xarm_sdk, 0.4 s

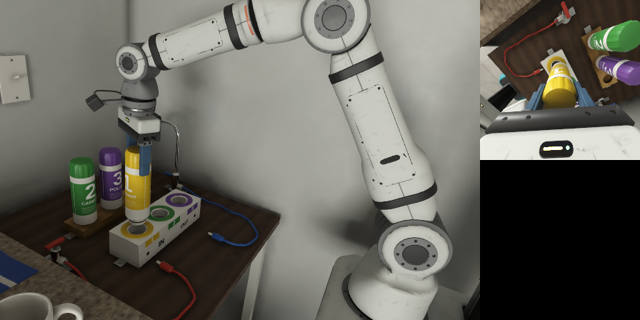R 624 80 233, 1 0 -100, 91 -42 1, 55. Base. Camera 164 598 562, 35 -85 -40, -89 -43 13
arm.set_servo_cartesian([624.0, 79.7, 232.6, 179.6, -0.2, 65.4])
arm.set_gripper_position(425)
base.move(0.0, 0.0, 0.0)

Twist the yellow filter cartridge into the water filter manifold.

arm.set_servo_cartesian([615.4, 89.0, 232.8, 179.8, -0.1, 68.5])
arm.set_gripper_position(349)
